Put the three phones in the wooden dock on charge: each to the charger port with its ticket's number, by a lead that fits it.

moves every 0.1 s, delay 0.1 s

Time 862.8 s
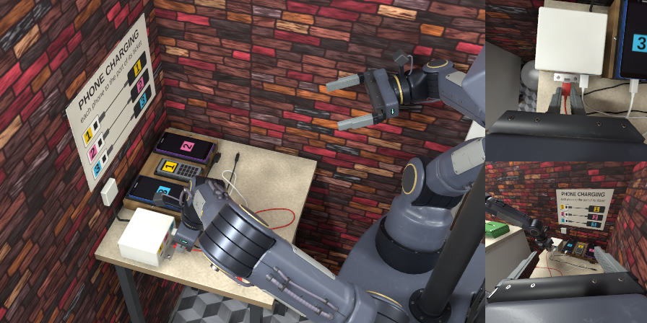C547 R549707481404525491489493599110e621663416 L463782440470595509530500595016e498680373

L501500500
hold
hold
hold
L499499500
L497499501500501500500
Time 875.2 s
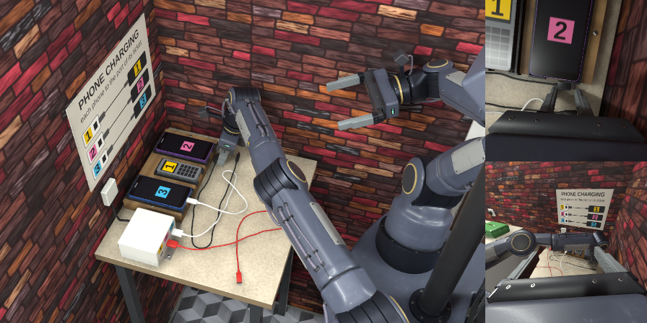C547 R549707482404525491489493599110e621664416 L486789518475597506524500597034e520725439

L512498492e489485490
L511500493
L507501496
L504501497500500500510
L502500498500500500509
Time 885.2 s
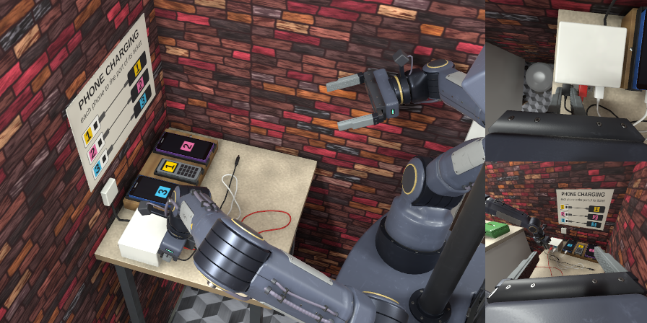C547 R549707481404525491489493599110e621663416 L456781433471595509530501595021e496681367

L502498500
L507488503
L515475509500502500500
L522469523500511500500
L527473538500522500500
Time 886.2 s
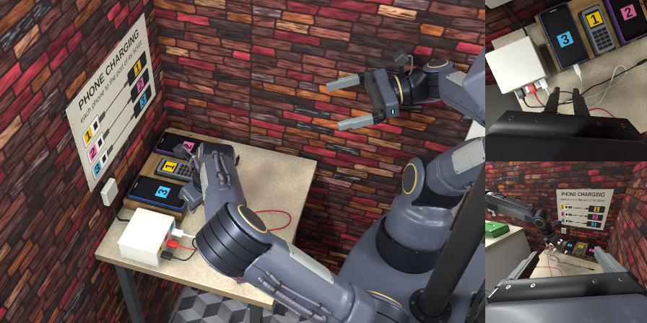C547 R549707481404525491489493599110e621663416 L473768461478595524575501566025e496681374

L527502557501531500500
L525505555502530500500
L525508556502531500500
L524510552502532501500
L523513550502532501500
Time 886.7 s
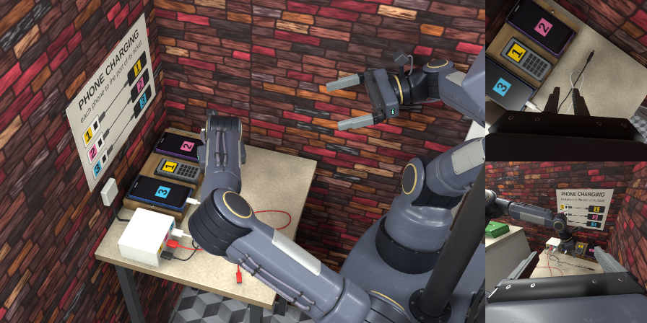C547 R549707482404526491489493599110e621664416 L486770491495594533599500515025e491695393

L520516544502528500500e502538539
L517518539501522500500e506537536
L511517528501513500500
L507515517
L503509507
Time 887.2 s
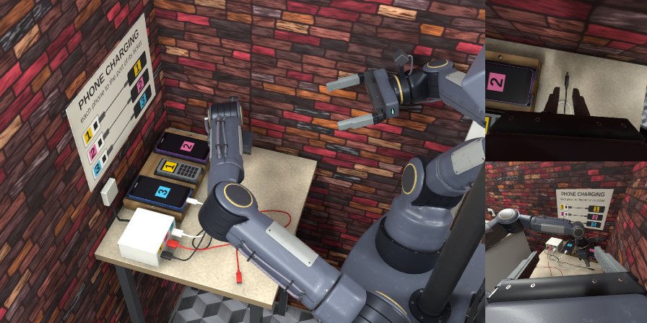C547 R549707482404525491489493599110e621664415 L495779511509594534597500477025e493713412

L501503502
hold
L501499499
hold
hold
hold
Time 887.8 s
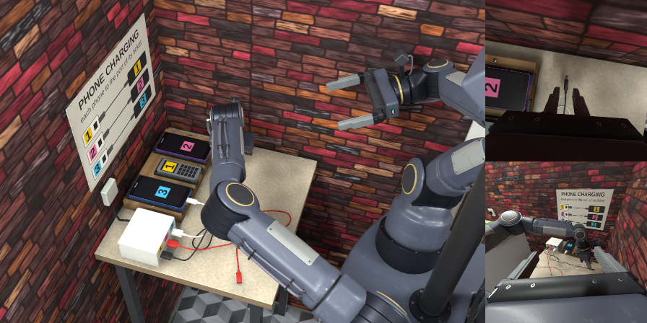C547 R549707482404525491489493599110e621664415 L495781512508594534597500477025e494715414

hold
L500499499
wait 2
L500505501
L501512503501498500500
L502515504
L502514503500498500475
L501510503
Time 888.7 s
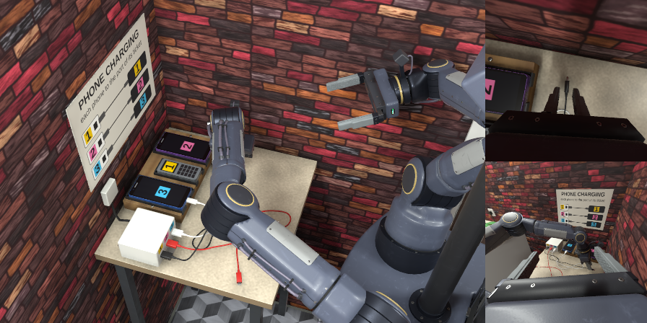C547 R549707482404525491489493599110e621664415 L495785513508593535598500479025e494717415

L502507502
hold
hold
L500499499
hold
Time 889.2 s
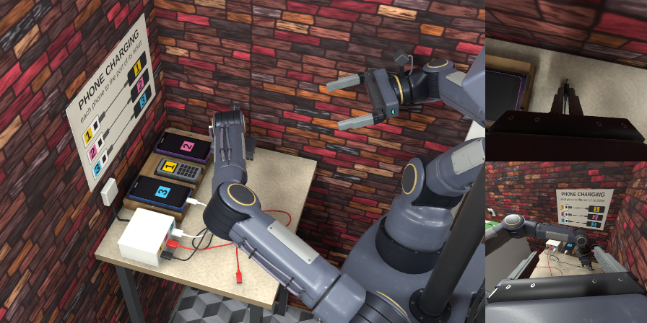C547 R549707482404525491489493599110e621664415 L496788514507593535598500480009e495718417

hold
L500487496500497500500
L499476492501492500500
L497474488501481500500
L495481485501472500500e502471487
L494486482500467500500e506470488
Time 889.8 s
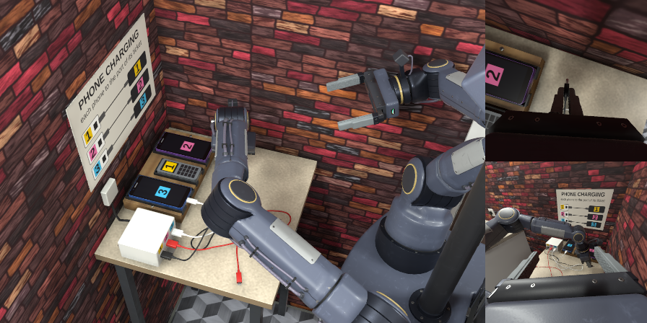C547 R549707482404525491489493599110e621664415 L494781511501593537600500498009e494711413

L493489480500466500500e509470491
L493492479501465500500e512472494
L492494479501465501500
L491497479501466501500
L490498479501465500500
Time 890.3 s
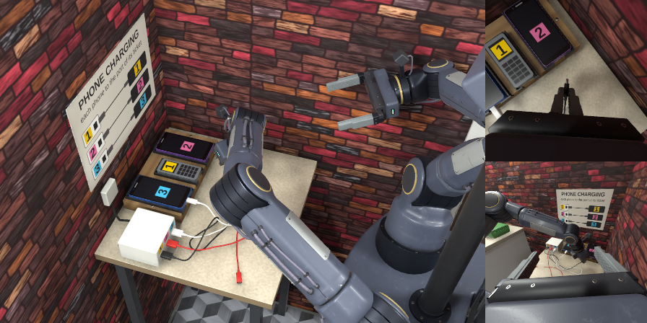C547 R549707482404525491489493599110e621664416 L490776501478592532583500556009e499696409

L489501481501466500500
L488502483500467501500
L488504486500471501500e508500509
L488505489500476500500
L487506493500486500500
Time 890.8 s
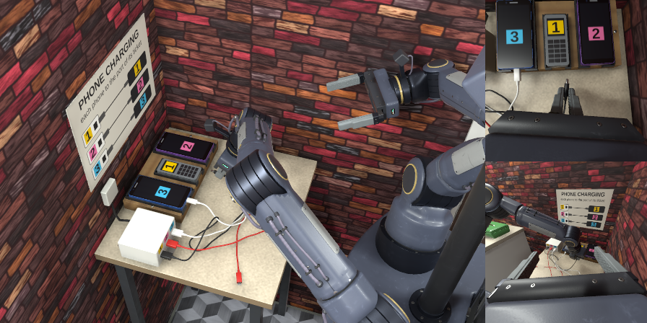C547 R549707482404525491489493599110e621664415 L484778493464592516540500592009e506691412

L488505497500494500500
L493504499500498501500
hold
hold
hold
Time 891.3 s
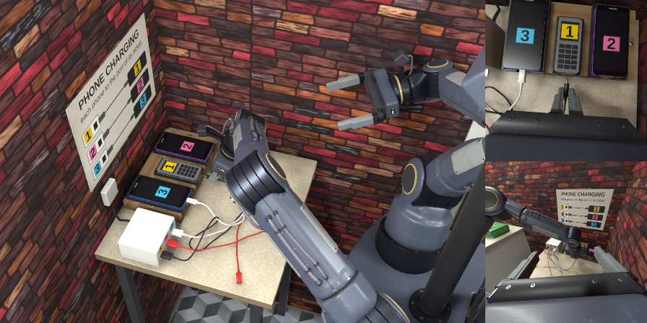C547 R549707482404525491489493599110e621664415 L480780492462592512531500595009e506693414

L500499499
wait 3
L498499499500500498500
L495499498500499496500
L493499499
L493499500500500499500
L493499502
